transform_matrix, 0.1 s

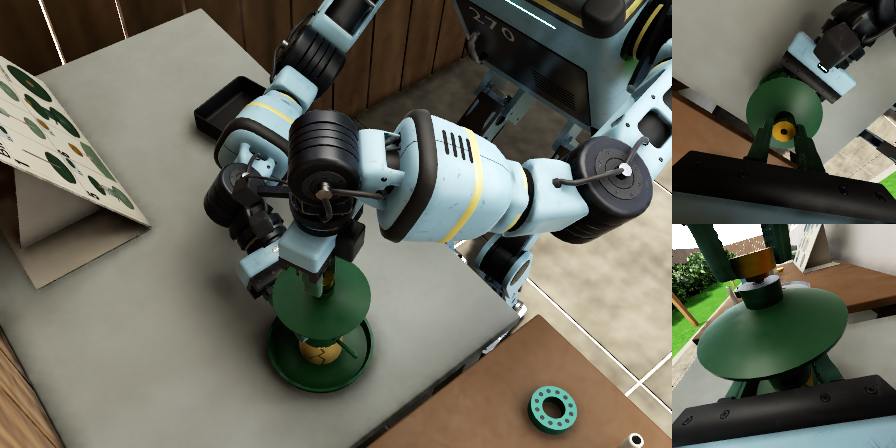R 646 120 84, 7 95 -31, 100 -8 0, 59. L 647 120 192, 0 0 -100, -95 -32 0, 29. Camera 948 444 889, -42 -42 -80, -73 68 2
right matrix: 0.024 0.997 0.071 0.646 0.312 -0.075 0.947 0.120 0.950 -0.001 -0.313 0.084; gripper: 0.059
left matrix: 0.322 -0.947 0.001 0.647 -0.947 -0.322 -0.001 0.120 0.001 -0.001 -1.000 0.192; gripper: 0.029

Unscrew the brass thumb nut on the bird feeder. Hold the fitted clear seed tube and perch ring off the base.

right matrix: 0.024 0.997 0.072 0.646 0.312 -0.076 0.947 0.121 0.950 0.000 -0.313 0.084; gripper: 0.044
left matrix: 0.578 -0.816 0.001 0.647 -0.816 -0.578 0.000 0.120 0.001 -0.001 -1.000 0.191; gripper: 0.044
